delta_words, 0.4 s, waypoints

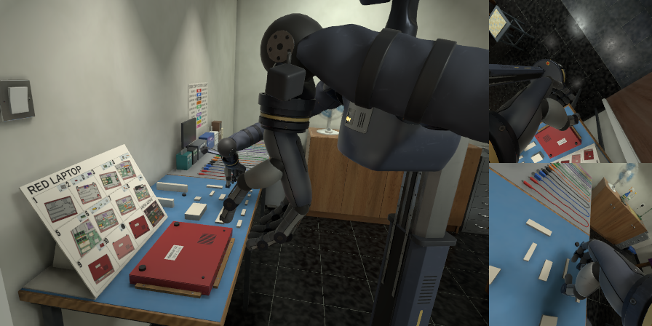R -36 465 1188, 0 100 1, 31 -1 95, 16, tips 17 25 106, 17 69 107, 7 44 74, -10 40 66, -22 39 60. L 6 191 347, -63 77 10, -75 -64 13, 31, tips 15 -24 124, 21 -70 125, 4 -69 125, -12 -69 122, -28 -72 110. Base. Camera 522, 1 29 96, 100 -4 0

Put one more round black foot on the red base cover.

R right 62 down 22 away 106 cw 19t500500500i500500500m500500500r500500499l500500500 L right 0 open 1t500500500i500500500m500500500r499501500l500500499 B500500500
